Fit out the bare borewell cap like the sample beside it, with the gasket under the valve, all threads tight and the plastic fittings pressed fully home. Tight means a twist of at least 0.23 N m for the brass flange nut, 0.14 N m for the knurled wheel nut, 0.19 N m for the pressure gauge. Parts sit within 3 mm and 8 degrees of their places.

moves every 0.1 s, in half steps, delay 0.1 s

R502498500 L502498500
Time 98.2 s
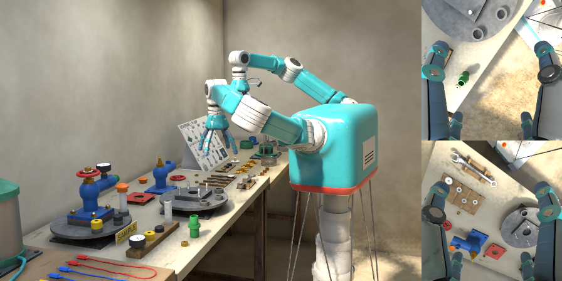C511 R530558742500600500446500416126t500427623i572500623m500572623r428500623e591519779 L505583648500600500553500585126t500573623i573500623m500427623r427500623e529543582

R502492500e490512509 L502492500
R502476500e477526516 L502478500e498486500
R502460500e470526514 L502460500e498476499
R502450500e472516503 L501450498e494472500
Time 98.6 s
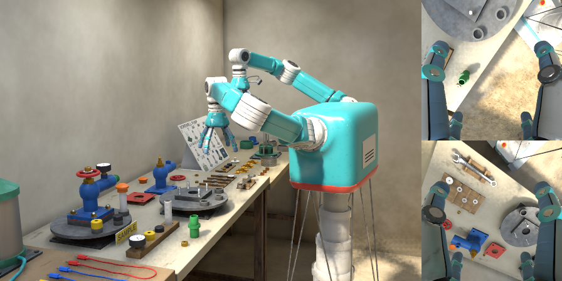C511 R530555742500600500446500416126t500427623i572500623m500572623r428500623e588522780 L505580648500600500553500585126t500573623i573500623m500427623r427500623e529542582

R501448498e477506498 L501448498e494470501
R501456498e480500495 L502456500e492472502
R500464500e485494498 L500462500e494474500
R500476500e492488502 L500476500e496478499
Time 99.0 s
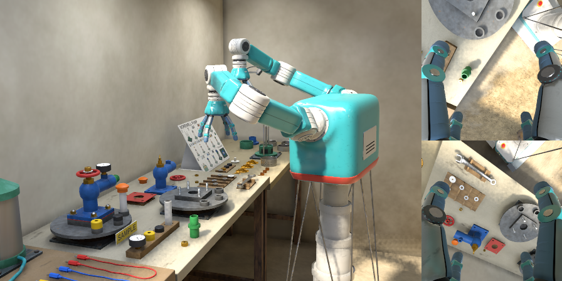C511 R530544742500600500446500416126t500427623i572500623m500572623r428500623e583523780 L505569648500600500553500585126t500573623i573500623m500427623r427500623e527534582

Le498490499
R502498500
hold
hold
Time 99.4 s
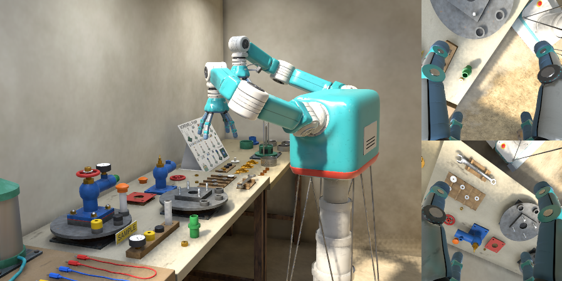C511 R530544742500600500446500416126t500427623i572500623m500572623r428500623e582522781 L505569648500600499553500585126t500573623i573500623m500427623r427500623e527533582

hold
B500500501
B500500507
B500500515
B500500525
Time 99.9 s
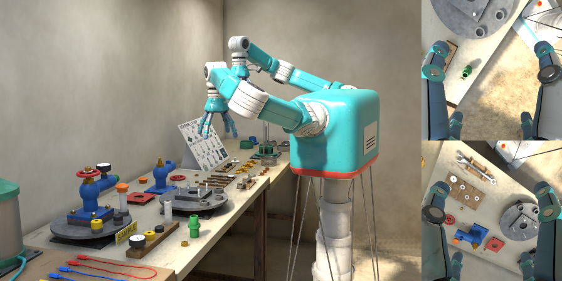C511 R530543741500600500447500415126t500427623i572500623m500572623r428500623e582522780 L505568648500600499553500585126t500573623i573500623m500427623r427500623e528533582

R503496495 B500501534
L503496497 B500502541
L500498498 B500503547
B500504554
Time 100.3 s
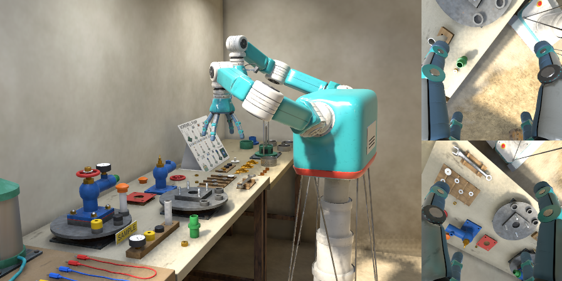C511 R527543733500600500454500411126t500427623i572500623m500572623r428500623e575522777 L510568638500600500545500589126t500573623i573500623m500427623r427500623e539533575

R500498498 L501498498 B500506560
B500508565
B500510570
B501512573
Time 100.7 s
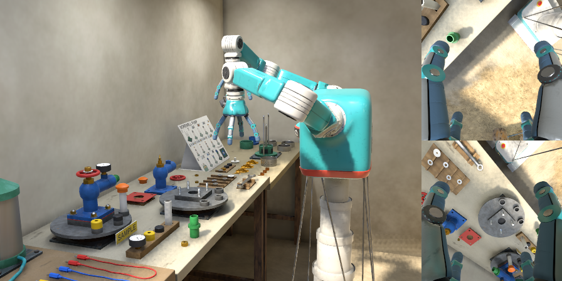C511 R522543718500600500471500404126t500427623i572500623m500572623r428500623e561522769 L522568621500600500529500596126t500573623i573500623m500427623r427500623e561532563

B501514575
B500516575
B500519578
R502496500 L502496500 B501521583
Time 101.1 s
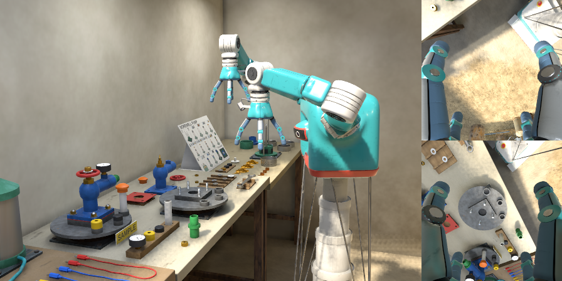C511 R518543697500600500493500400126t500427623i572500623m500572623r428500623e546522755 L541568602501600500507500600126t500573623i573500623m500427623r427500623e592532555

B503524582
B504526578
B505528574
B506531563
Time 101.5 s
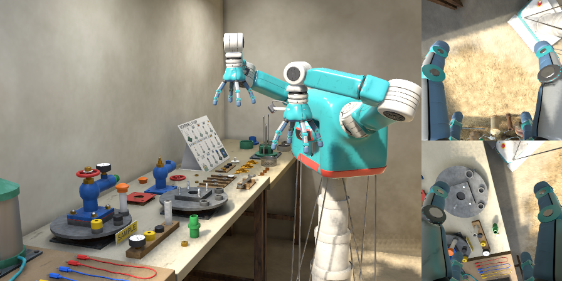C511 R522543671500600500519500402126t500427623i572500623m500572623r428500623e533522735 L568568586501600500480500598126t500573623i573500623m500427623r427500623e630532555

B505533558
B504535553
L500498500 B504537547
L498498500 B503539546
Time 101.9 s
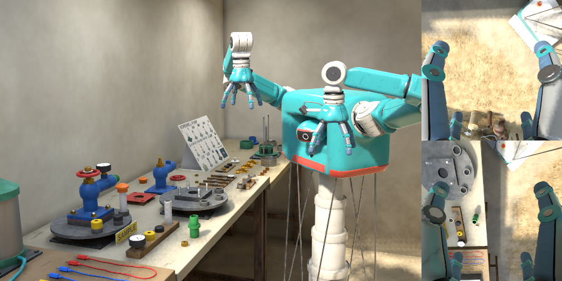C511 R527543652500600500540500408126t500427623i572500623m500572623r428500623e524522716 L591568579500600500460500591126t500573623i573500623m500427623r427500623e658532561

B503540537
B502542529
B502543524
L500498500 B501545516
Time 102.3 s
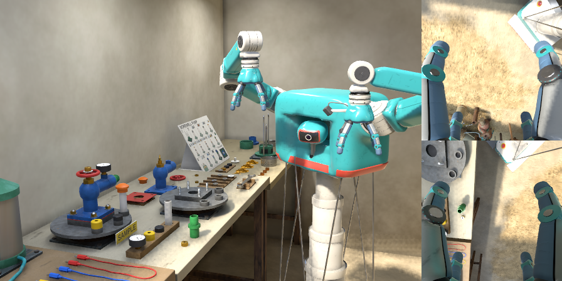C511 R533543638500600500554500416126t500427623i572500623m500572623r428500623e520522702 L607568576500600500446500584126t500573623i573500623m500427623r427500623e677532569

B500546508
R499498502 B499546506
hold
hold
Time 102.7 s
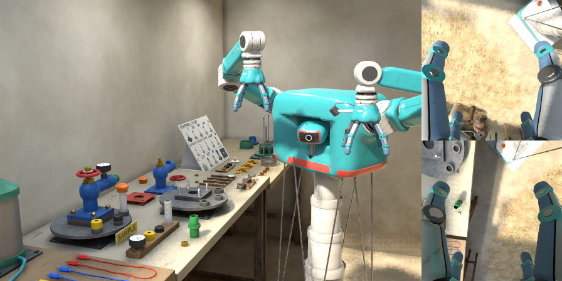C511 R534543635500600500557500418126t500427623i572500623m500572623r428500623e519522698 L610568575501600500443500582126t500573623i573500623m500427623r427500623e680532571

hold
hold
hold
hold
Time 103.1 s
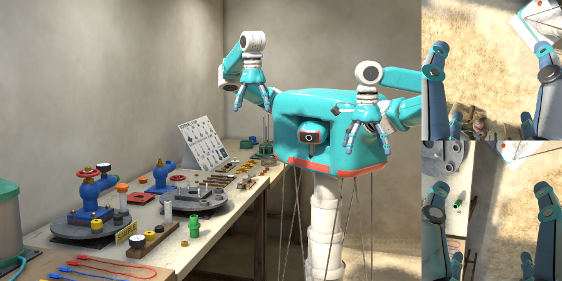C511 R535543635500600500557500418126t500427623i572500623m500572623r428500623e519522698 L611568575501600500442500582126t500573623i573500623m500427623r427500623e681532571

hold
L500498502
hold
hold
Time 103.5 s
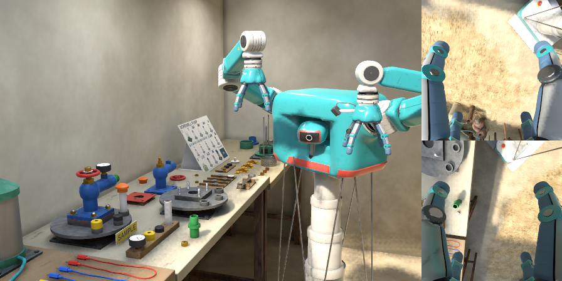C511 R535543634500600500557500418126t500427623i572500623m500572623r428500623e519522697 L612568575501600500442500582126t500573623i573500623m500427623r427500623e681532571

B502500498
B512500488
B526499475
B540498457
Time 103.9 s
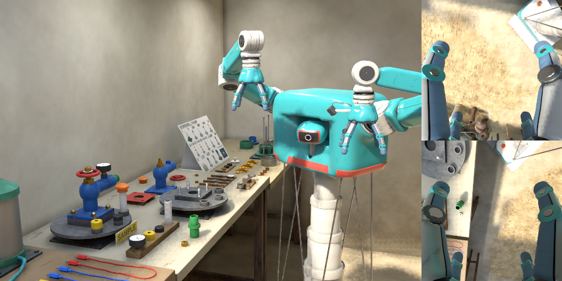C511 R533543635499600499556500417126t500427623i572500623m500572623r428500623e517522697 L608568575500600500443500582126t500573623i573500623m500427623r427500623e677532569

R493500496 L492502494 B548495428
B549495426
L497496503 B544494436
L506498500 B534492460
